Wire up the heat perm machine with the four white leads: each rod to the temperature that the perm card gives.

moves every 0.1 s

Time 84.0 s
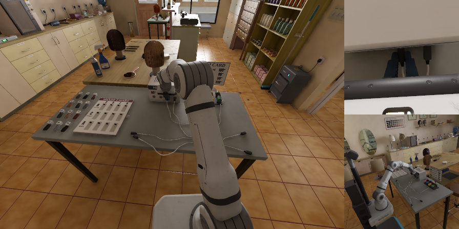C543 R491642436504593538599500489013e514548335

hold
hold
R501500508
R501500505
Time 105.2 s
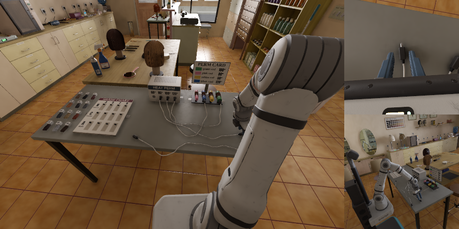C544 R598647366535594506517500401029e552526303

R500513499
R500510500
R500506500
hold
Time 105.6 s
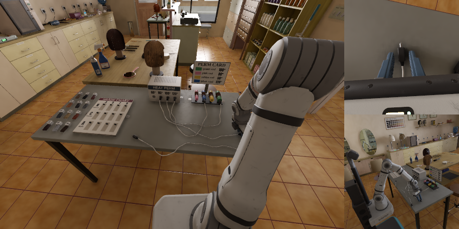C544 R598652366535594507519500402029e553527305

R500501500
hold
hold
R500499500500500500471
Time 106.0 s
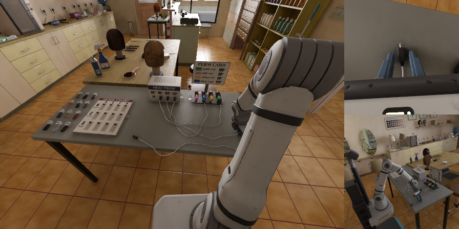C544 R598652366535594507519500402029e554527305

hold
hold
hold
hold
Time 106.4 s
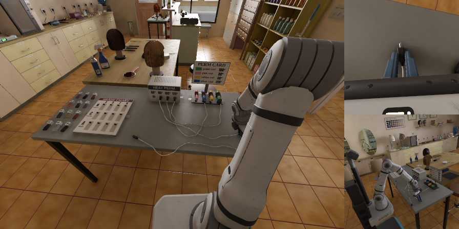C544 R598652366535594507519500402013e554527305

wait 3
R499497500
R497492502500498500500
R493486506500495500500
R488481510500491500500
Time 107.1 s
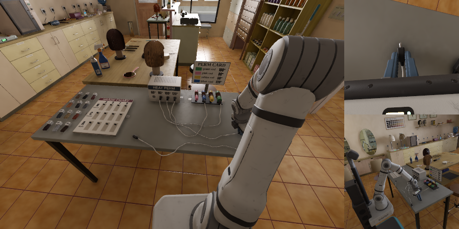C544 R596649367534594508523500403013e552526303

R481480514500487501500
R475482518499484501500
R471485521499483501500
R468488522500482501500
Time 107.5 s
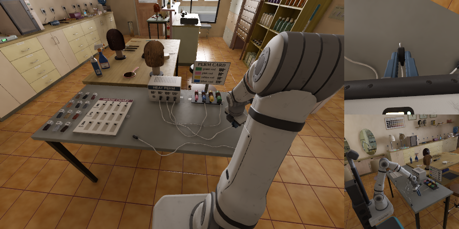C544 R588642373532594514540500408013e547524300

R468490522500482501500
R468492523500482501500
R468495524500482501500
R468496524500482501500
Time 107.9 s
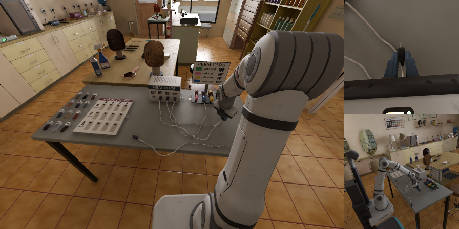C544 R572638384525594522566500425013e543524300

R468497525500482500500
R469498526500482500500
R470500526500482500500
R471501527500482500500
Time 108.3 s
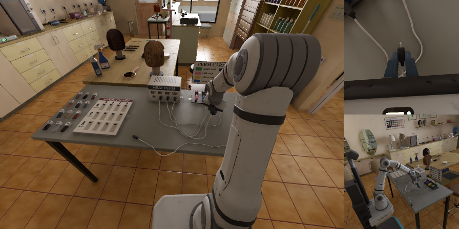C544 R559637395519594527583500445013e540526305

R471501529501482500500
R472503530501482500500
R476504530501482500500
R478505531501483500500
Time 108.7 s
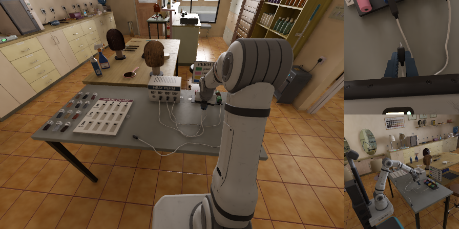C544 R547638407511594532595500469013e538529313

R483506531501485500500
R486507530501487500500
R492507525501491500500
R496506520501495500500
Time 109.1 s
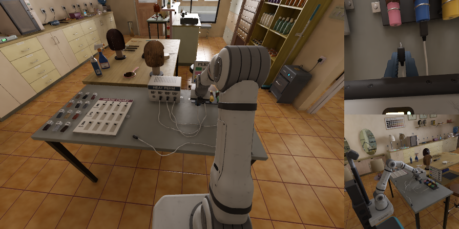C544 R541641419505594535599500486013e537535322

R498503514
R499502508
R500501503
hold
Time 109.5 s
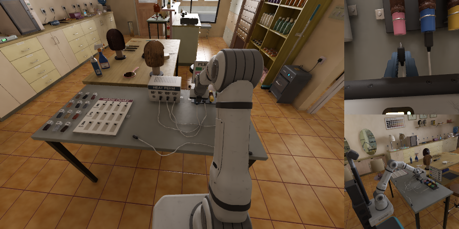C544 R541642424504594535599500489013e537537325

hold
hold
R501499502500499500500
R501498505
R501498507
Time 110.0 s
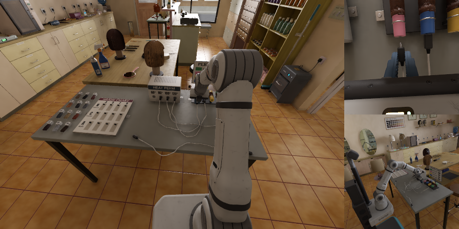C544 R541642425504593535599500490013e537538326

R501499508
R501499508
R501499508
R501500508
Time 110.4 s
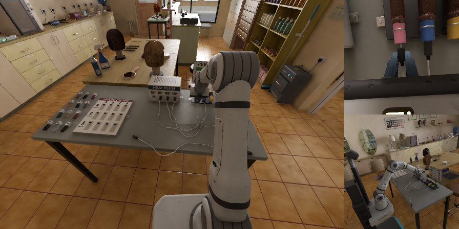C544 R541642428504594535599500490013e538540328

R501500509
R502499510
R502499511
R502499510
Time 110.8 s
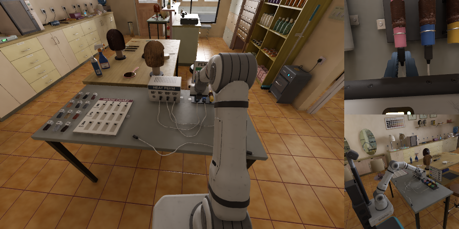C543 R541642430503594534600500490013e538541330

R502500511
R502500512503501500500
hold
hold
R501500508
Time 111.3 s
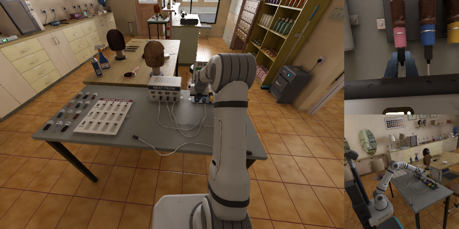C543 R541642431503594533600500490013e538542331

R501500505
R501500502
R501499499
hold
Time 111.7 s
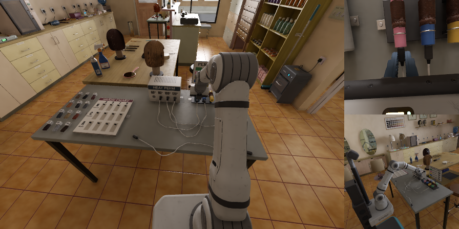C544 R541642430503594535599500490013e538540329

R500499499
hold
hold
R500499499500500500516
hold
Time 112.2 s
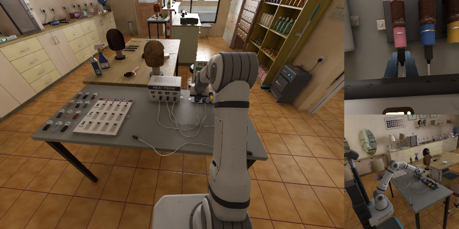C544 R541642430504593536599500490014e538540329

hold
hold
hold
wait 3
R500497498
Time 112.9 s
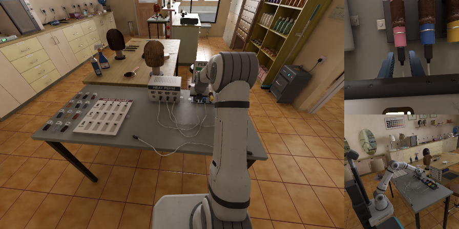C544 R541641429504593536599500489029e538540329

R500493495
R501488488500502500500
R502486481499504500500
R504485475499508500500
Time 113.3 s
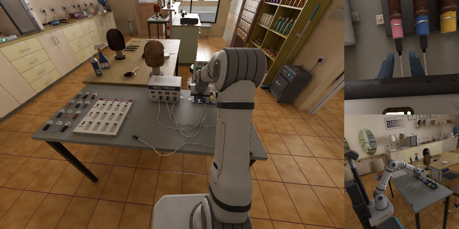C544 R542637425505593535599500487029e538536324

R507487471499512500500
R511490469499516500500
R513493469499518500500
R515496469499519500500
